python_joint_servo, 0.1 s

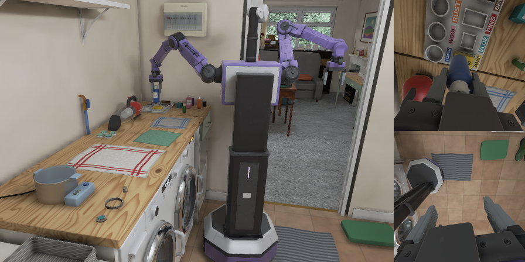R joints 154 -12 -103 131 47 -81 -90, 75 -516 1210, 0 0 -100, 0 -100 0, 94. L joints 156 40 -30 83 -3 -66 -24, 417 616 1066, 0 0 -100, -15 -99 0, 46. Torso joints 836. Base. Camera -1710 302 1509, 94 0 -33, 1 -100 1
right.servo_j([2.696, -0.208, -1.794, 2.280, 0.825, -1.419, -1.562])
right.gripper.move(0.094)
left.servo_j([2.725, 0.695, -0.529, 1.445, -0.058, -1.157, -0.419])
left.gripper.move(0.046)
torso.move(0.836)
base.move(0.000, 0.000, 0.000)

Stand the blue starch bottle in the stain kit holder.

right.servo_j([2.696, -0.205, -1.794, 2.279, 0.825, -1.416, -1.565])
left.servo_j([2.616, 0.811, -0.476, 1.187, -0.029, -1.277, -0.490])
left.gripper.move(0.042)
